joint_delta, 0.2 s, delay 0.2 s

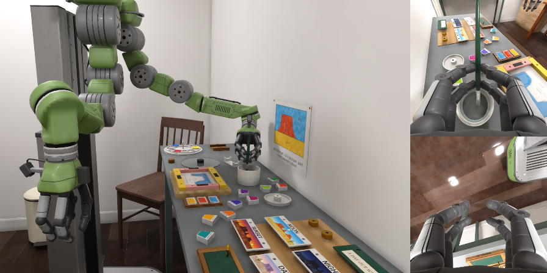R joints 85 -19 67 57 131 133 -34, 115 -596 96, 0 0 -100, 18 98 0, 30, tips 18 -23 147, 18 22 146, -18 23 147, -18 -23 147. L joints -8 22 35 22 93 -105 23, 558 -88 115, -15 -85 -50, -99 17 0, 3, tips 19 8 146, 18 -11 145, -18 -10 146, -18 9 146. Torso joints 761. Base. Camera 381 -1184 413, 2 98 -20, 100 -2 1

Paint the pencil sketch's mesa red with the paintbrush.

R500500500499500500499499i500500500m500500499r500500499 L457363662573507483615497t499473483i499537475m500534479r499464476 B500500500
